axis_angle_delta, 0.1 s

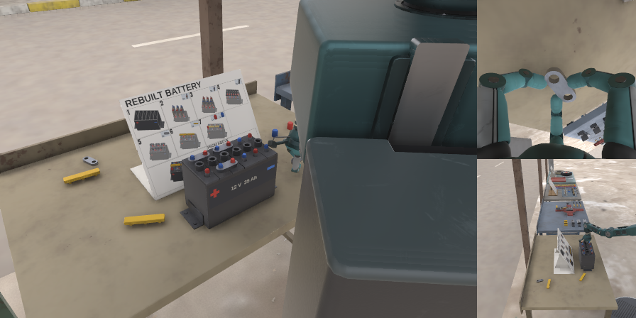R 671 -19 34, 37 -9 -93, 87 -32 37, 30, tips 0 -24 136, 22 13 136, -18 11 136. Base. Camera -232 130 664, 82 5 -57, 6 -100 1

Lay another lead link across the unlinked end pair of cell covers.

position: 0.6 0.5 0.3; rotation: -0.09 -0.08 0.99 20.2; gripper: 1.5; thumb: 0.0 0.4 -0.2; index: -0.8 -1.0 -0.6; middle: 0.4 0.1 -0.2
base: 0.0 0.0 0.0
